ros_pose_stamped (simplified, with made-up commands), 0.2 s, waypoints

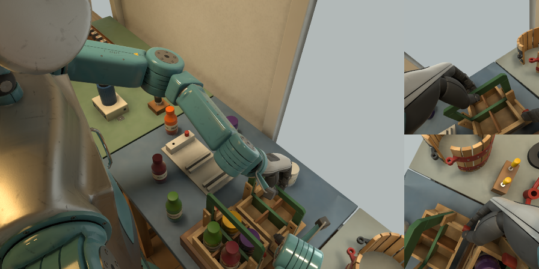R 449 -195 80, 21 78 -59, 15 -62 -77, 3, tips 16 33 124, 16 59 125, 7 45 63. L 494 -100 156, 10 -19 -98, -97 -25 -5, 3, tips 15 -39 123, 20 -57 125, 4 -57 125. Base. Camera 125 -383 831, 32 58 -75, 89 -47 1
right_pose: {position: {x: 0.4489, y: -0.1947, z: 0.0803}, orientation: {x: -0.890, y: -0.020, z: -0.131, w: 0.436}}
right_gripper: {position: 0.0035}
right_thumb: {thumb_x: 0.0157, thumb_y: 0.0333, thumb_z: 0.1240}
right_index: {index_x: 0.0161, index_y: 0.0587, index_z: 0.1251}
right_middle: {middle_x: 0.0067, middle_y: 0.0449, middle_z: 0.0627}
left_pose: {position: {x: 0.4943, y: -0.1001, z: 0.1564}, orientation: {x: 0.784, y: -0.611, z: 0.098, w: 0.043}}
left_gripper: {position: 0.0026}
left_thumb: {thumb_x: 0.0153, thumb_y: -0.0394, thumb_z: 0.1234}
left_index: {index_x: 0.0204, index_y: -0.0566, index_z: 0.1247}
left_middle: {middle_x: 0.0042, middle_y: -0.0573, middle_z: 0.1250}
base: {forward: 0.0000, left: 0.0000, turn_left: 0.000}

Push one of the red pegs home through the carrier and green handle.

right_pose: {position: {x: 0.4482, y: -0.1932, z: 0.0792}, orientation: {x: -0.890, y: -0.018, z: -0.131, w: 0.437}}
right_gripper: {position: 0.0000}
right_thumb: {thumb_x: 0.0171, thumb_y: 0.0432, thumb_z: 0.1211}
right_index: {index_x: 0.0177, index_y: 0.0490, index_z: 0.1220}
right_middle: {middle_x: 0.0067, middle_y: 0.0450, middle_z: 0.0627}
left_pose: {position: {x: 0.4941, y: -0.1000, z: 0.1547}, orientation: {x: 0.784, y: -0.611, z: 0.097, w: 0.043}}
left_gripper: {position: 0.0000}
left_thumb: {thumb_x: 0.0165, thumb_y: -0.0557, thumb_z: 0.1172}
left_index: {index_x: 0.0206, index_y: -0.0445, index_z: 0.1199}
left_middle: {middle_x: 0.0045, middle_y: -0.0509, middle_z: 0.1221}
base: {forward: -0.0003, left: 0.0002, turn_left: 0.000}
